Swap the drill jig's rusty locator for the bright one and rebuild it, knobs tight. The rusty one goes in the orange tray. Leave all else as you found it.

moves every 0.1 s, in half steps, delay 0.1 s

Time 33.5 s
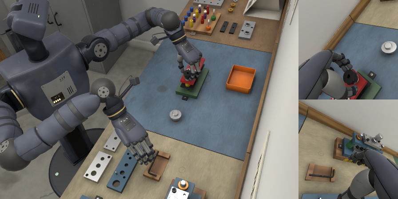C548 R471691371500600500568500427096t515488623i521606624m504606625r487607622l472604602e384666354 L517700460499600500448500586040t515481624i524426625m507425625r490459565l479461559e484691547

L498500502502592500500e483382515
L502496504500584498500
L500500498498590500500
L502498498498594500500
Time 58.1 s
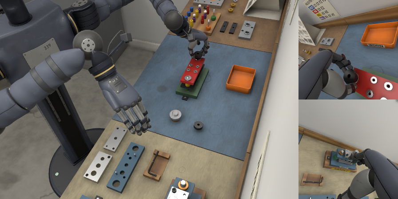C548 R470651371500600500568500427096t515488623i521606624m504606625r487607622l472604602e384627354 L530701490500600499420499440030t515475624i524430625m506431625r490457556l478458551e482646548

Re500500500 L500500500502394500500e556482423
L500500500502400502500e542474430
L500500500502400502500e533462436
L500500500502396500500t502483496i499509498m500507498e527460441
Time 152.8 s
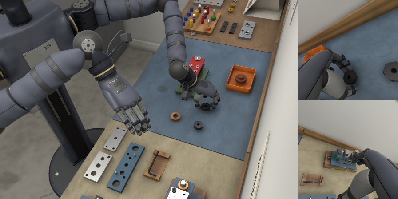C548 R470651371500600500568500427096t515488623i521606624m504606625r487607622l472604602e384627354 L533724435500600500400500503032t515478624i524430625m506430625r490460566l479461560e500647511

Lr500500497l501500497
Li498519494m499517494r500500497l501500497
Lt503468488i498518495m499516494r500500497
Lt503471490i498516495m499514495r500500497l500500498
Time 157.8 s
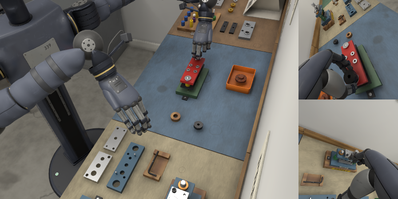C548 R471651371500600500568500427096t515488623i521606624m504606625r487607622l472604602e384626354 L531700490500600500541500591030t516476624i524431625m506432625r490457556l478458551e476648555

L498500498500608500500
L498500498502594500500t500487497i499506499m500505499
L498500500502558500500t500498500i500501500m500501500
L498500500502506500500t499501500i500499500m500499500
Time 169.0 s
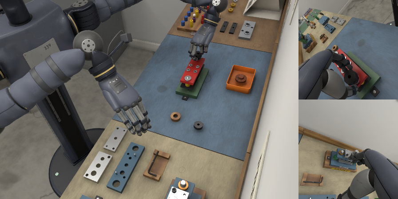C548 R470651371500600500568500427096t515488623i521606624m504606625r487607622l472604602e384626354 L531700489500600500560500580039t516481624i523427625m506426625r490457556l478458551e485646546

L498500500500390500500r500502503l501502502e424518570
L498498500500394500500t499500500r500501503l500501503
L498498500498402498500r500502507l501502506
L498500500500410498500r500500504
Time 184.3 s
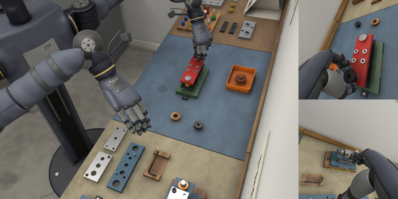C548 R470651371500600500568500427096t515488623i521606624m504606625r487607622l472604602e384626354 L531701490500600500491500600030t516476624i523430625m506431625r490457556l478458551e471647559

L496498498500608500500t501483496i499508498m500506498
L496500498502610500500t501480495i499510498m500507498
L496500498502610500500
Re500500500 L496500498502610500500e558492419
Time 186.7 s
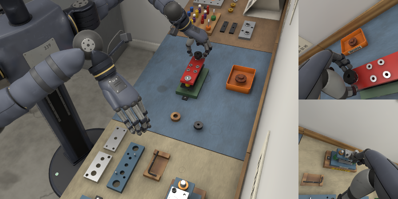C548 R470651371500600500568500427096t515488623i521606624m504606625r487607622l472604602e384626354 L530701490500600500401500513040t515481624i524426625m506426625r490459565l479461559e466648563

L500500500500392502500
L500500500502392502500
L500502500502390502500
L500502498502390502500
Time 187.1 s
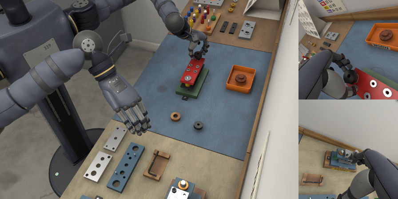C548 R470651371500600500568500427096t515488623i521606624m504606625r487607622l472604602e384626354 L530701490500600499422500437040t515481624i524426625m506426625r490459566l478461559e481647549

Re500500500 L498502498502398502500t500495500i500505500m500504500e548482428
Re500500500 L498500500502416502500e533464444
L500496500500432502500i500505500m501504500e520464459
L498498500500440502500t500497500i499503500m500501500e516474465
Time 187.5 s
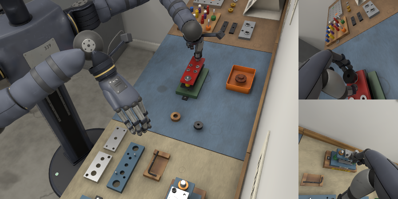C548 R471651371500600500568500427096t515488623i521606624m504606625r487607622l472604602e384626354 L531701489501600500486500401034t516478624i524428626m506428625r490459566l478461559e492643535

L498498500500460500500t502481495i498510497m500509497r500500498l501499499
L500498500500484500500t504467488i498516495m499515494r500500497l501499497
Lt503474491i498513496m500513495
L498498500t502478493i499512497m500511496r500500497l501500497
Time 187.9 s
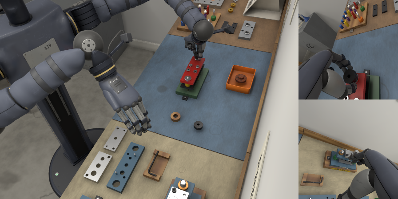C548 R471651371500600500568500427096t515488623i521606624m504606625r487607622l472604602e384626354 L531701489500600500516500401030t515475624i524431625m506430625r490459564l479461558e494639530

Lt502480494m500511497r500500497
Lt502481495i499511497m499510497l500500498
L498498500t502482496i498510498m499509498r500500497l500500498
Lt502484496i498509498m500508498l500500498
Lt501485496i498508498m500507498r500499497l500499498
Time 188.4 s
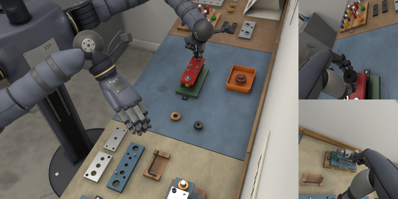C548 R471651371500600500568500427096t515488623i521606624m504606625r487607622l472604602e384626354 L531701490500600500516500401030t515476624i524431625m506430625r490460560l479460554e494639530

L496498500t501486497l500499498
Lt501487497i499507498m500506498r500499498
Lt501485496i499508498m500507497r500499498l500499499
L498498500500518500500t502481495i499510498m500509497l500499499e496494508
L498498500500560500500t502479495i498511498m500510497r500499499
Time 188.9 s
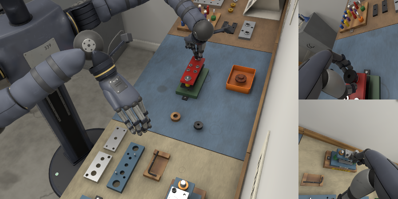C548 R471651371500600500568500427096t515488623i521606624m504606625r487607622l472604602e384626354 L531701490500600500514500401030t516476624i524431625m506430625r490458556l478459552e493639531

L498498500500594500500t501477493i498512497r500499499
L498498500500606500500t501478494
L498498500500608500500t500481495i499511497
L498498500500608498500t500482495m500509497
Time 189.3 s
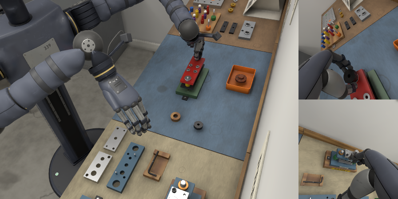C548 R470651371500600500568500427096t515488623i521606624m504606625r487607622l472604602e384626354 L530701490499600500456500410030t517475624i524430626m506430625r490457556l478458551e489642540

L498498500500608498500t499483495i499510497
L498498500500608500500t499484496i499509498m500508497e420560576
L498498500498608500500
L498498498498606500500
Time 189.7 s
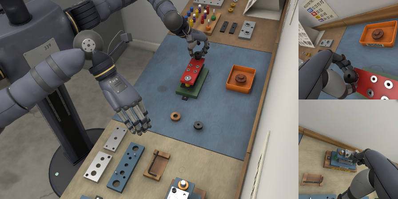C548 R471651371500600500568500427096t515488623i521606624m504606625r487607622l472604602e384626354 L530701490499600501402499481030t516475624i524430625m506430625r490457556l478458551e469656560

L498500498498602500500e440502543
L498498498498592500500e460472530
L498498500498584500500e479464517
L500498498498582500500
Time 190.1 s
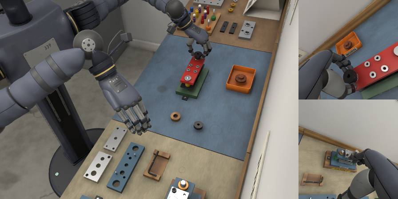C548 R471651371500600500568500427096t515488623i521606624m504606625r487607622l472604602e384626354 L530701490499600501411499545030t514475624i524430626m506429625r490457556l478458551e461655566

L498498498498580500500t503484496
L498498498498578500500
L498498498498554498500t503488497i499506498m500507498
L498498498500522498500t502489498i499506499m500506499
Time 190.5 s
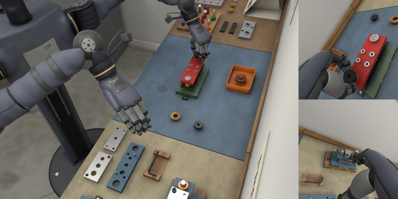C548 R471651372500600500568500427096t515488623i521606624m504606625r487607622l472604602e384626354 L530701490500600500452500588030t515476624i524431625m506430625r490457556l478458551e463651565

Lt501486497i499507499
Lt501482495i499509498m500508497
L498498498t501483496i499508498m500507497
Lt501493499i500503499m500503499
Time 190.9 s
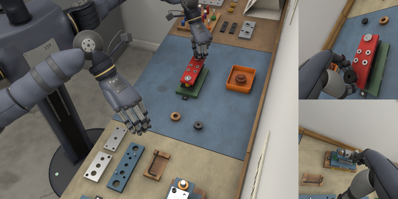C548 R471651371500600500568500427096t515488623i521606624m504606625r487607622l472604602e384626354 L531701490501600500461500592031t515476624i524431626m506430625r490457556l478458551e464651565

L498494498t500501500i500499500m500499500
L498482498t500502500i500498500m500498500
L496466496500498500500t500503500i500497500m500497500
L495462478500490500500t500503500i500495500m500496500
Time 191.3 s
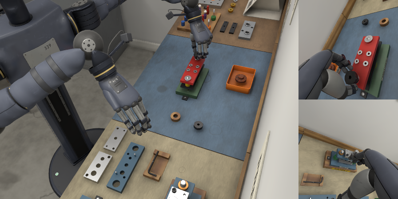C548 R470651371500600500568500427096t515488623i521606624m504606625r487607622l472604602e384626354 L530697489500600500461500592035t515479625i524429626m506428625r490457556l478458551e464651565

L496470456500482500500t500505500i500494500m500495500r500502502l500501501
L493484436500472500500r500502506l501502505
L492496420500466500500t500502500r500501505l500501504
L490504411500464500500r500501503l500501503
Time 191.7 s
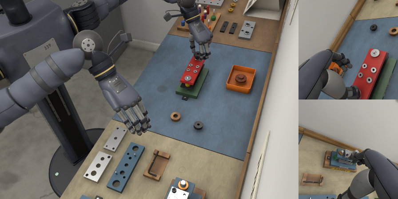C548 R470651371500600500568500427096t515488623i521606624m504606625r487607622l472604602e384626354 L529693478500600500446500584044t515483625i524424626m506424625r490459559l478460554e467650562

L490510411500462500500r500500505l500500502
L490516411500462500500
L490520411500462500500r500500504l501500502
L490522411498462500500
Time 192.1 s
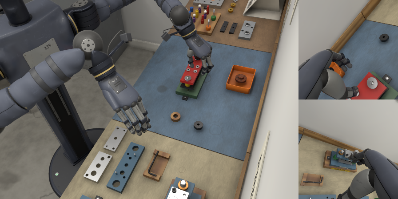C548 R470651371500600500568500427096t515488623i521606624m504606625r487607622l472604602e384626354 L527696456500600501423500563045t515483625i524423626m506423625r490460565l478460557e483646548

Re500500500 L490526413498462500500l500500502e560486413
L490528411500462500500l500500502
L492526412500462500500
L490532411498462500500
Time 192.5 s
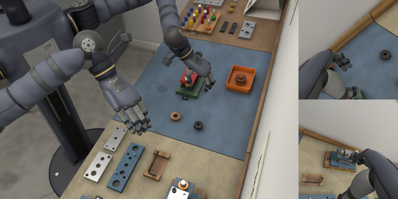C548 R470651371500600500568500427096t515488623i521606624m504606625r487607622l472604602e384626354 L525702439500600501409500542045t515483625i524423626m506423625r490460566l478460559e493644533

L490534413498462500500
L490538413500462500500
L490542417500464500500
L491540435500472500500
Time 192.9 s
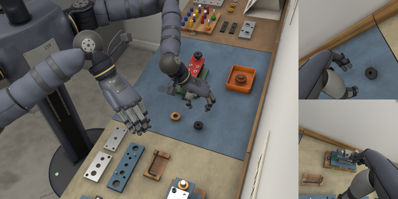C548 R471651371500600500568500427096t515488623i521606624m504606625r487607622l472604602e384626354 L523710420500600500401500515045t515483625i524423626m506423625r490460566l479460559e501645507

L494536458500482498500
L497522480500490498500
hold
hold
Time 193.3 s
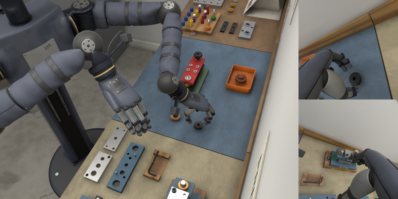C548 R470651371500600500568500427096t515488623i521606624m504606625r487607622l472604602e384626354 L522716412500600500400500502045t515483625i524423626m506423625r490460566l479460559e501649491

hold
L500518500e500500500
L500536502t500495500i500505500m500504500
L500536502i500506500m500505500
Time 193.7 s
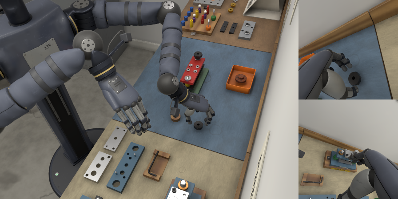C548 R470651371500600500568500427096t515488623i521606624m504606625r487607622l472604602e384626354 L522719412500600500400500502045t515483625i524423626m506423625r490460566l479460559e501649491

L500526500t500495500
L498514500t500495500i500505500m500505500
Lt500495500m500504500
Lt501485496i499508498m500506498r500500499l500500499
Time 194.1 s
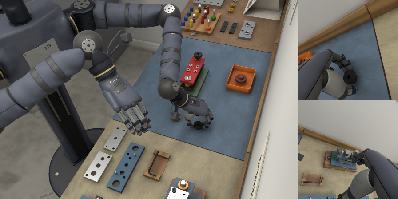C548 R470651371500600500568500427096t515488623i521606624m504606625r487607622l472604602e384626354 L522724412500600500400500502033t515478625i524430626m506429625r490460566l479460559e501652490

Lt502471490i498514496m500513495r500500497l500500497
Lt503468488i498516495m500514494l501500497
Lt502473491i498514496m500513495r500500497
Lt502475492i497515496m500514495r500500497l501499498
Lt502477493i497513496m499512496l500500498
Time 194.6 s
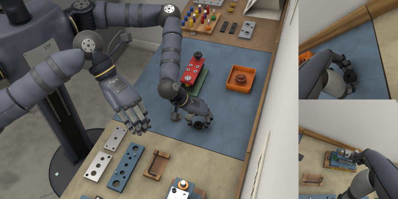C548 R471651371500600500568500427096t515488623i521606624m504606625r487607622l472604602e384626354 L522724412500600500400500502029t515475624i525431625m506430625r491460562l479460556e501652490

L500490502t502479494i498512497r500500497l500500498
L500474504m500511497r500500497l500500498
L499456518500498500500l500499498
L494444542500496500500t501479494r499499498l500499498
